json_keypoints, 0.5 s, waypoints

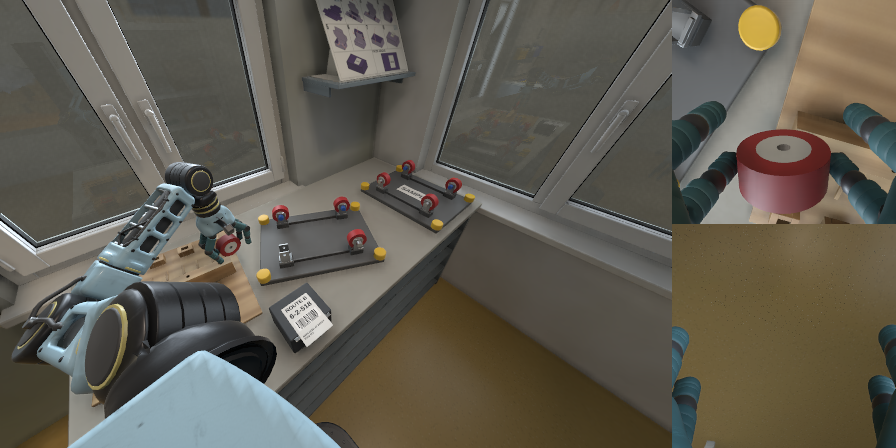R 173 -338 573, 1 0 -100, 99 16 1, 112, tips 19 -66 131, 19 66 131, -19 66 131, -19 -66 131. L 219 576 804, 9 -3 -100, -99 -6 -8, 71, tips 18 44 131, 19 -43 131, -19 -37 131, -19 36 131. Base. Head 44 41. Camera 111 59 1266, 54 53 -65, 70 -72 0
{"right": {"points": [172.3, -337.5, 693.3, 108.0, -348.1, 572.9, 238.0, -327.1, 573.7], "thumb": [18.6, -65.9, 131.1], "index": [18.6, 65.7, 131.2], "middle": [-18.6, 65.7, 131.2], "ring": [-18.6, -65.8, 131.2]}, "left": {"points": [208.4, 579.8, 923.9, 173.6, 573.5, 800.6, 263.7, 578.6, 808.2], "thumb": [18.2, 43.8, 131.0], "index": [18.6, -43.0, 131.0], "middle": [-18.6, -36.6, 131.0], "ring": [-18.6, 36.4, 131.1]}, "base": [0.0, 0.0, 0.000], "head": [0.769, 0.712]}

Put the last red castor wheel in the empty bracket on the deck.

{"right": {"points": [172.9, -337.7, 693.0, 108.6, -348.1, 572.7, 238.6, -327.2, 573.4], "thumb": [18.6, -65.8, 131.2], "ring": [-18.6, -65.7, 131.2]}, "left": {"points": [341.2, 504.9, 923.6, 293.0, 514.9, 805.0, 370.2, 466.5, 804.6], "thumb": [18.2, 44.0, 131.0], "index": [18.6, -43.3, 131.0], "middle": [-18.6, -26.6, 130.0], "ring": [-18.6, 26.6, 130.0]}, "base": [0.1, 0.0, 0.000], "head": [0.766, 0.714]}
